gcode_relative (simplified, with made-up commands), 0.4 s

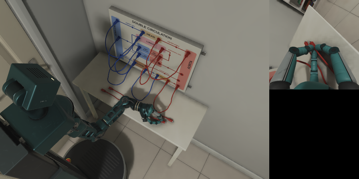R 489 -245 28, 24 -78 -57, -17 55 -82, 6, tips 0 -10 151, 10 6 151, -10 6 152. Base. Camera 30 -455 1262, 37 33 -87, 64 -76 -2

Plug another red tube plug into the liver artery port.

G91 G1 X-14.8 Y26.2 Z51.7 A7.0 B-5.0 C5.6 S0.0
M100 (index) 1.1 1.1 0.3
M100 (middle) -0.1 1.1 0.2
